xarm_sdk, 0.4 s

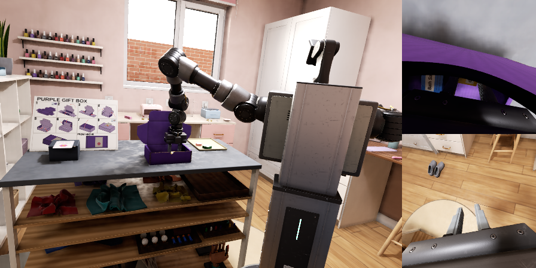R 471 -228 750, 54 -19 -82, -33 -94 1, 26. L 132 632 823, 5 4 -100, 68 -73 0, 41. Base. Camera -996 120 1238, 93 30 -23, 33 -94 9
right.set_servo_cartesian([471.5, -228.0, 749.5, 179.5, -34.8, -18.9])
right.set_gripper_position(202)
left.set_servo_cartesian([132.0, 631.6, 822.7, -179.9, -3.7, 43.0])
left.set_gripper_position(316)
base.move(0.0, 0.0, 0.0)

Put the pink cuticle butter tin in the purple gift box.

right.set_servo_cartesian([471.3, -227.7, 749.4, 179.5, -34.8, -18.9])
left.set_servo_cartesian([132.1, 631.7, 822.7, -180.1, -3.9, 43.1])
left.set_gripper_position(432)
base.move(-0.1, 0.0, 0.0)
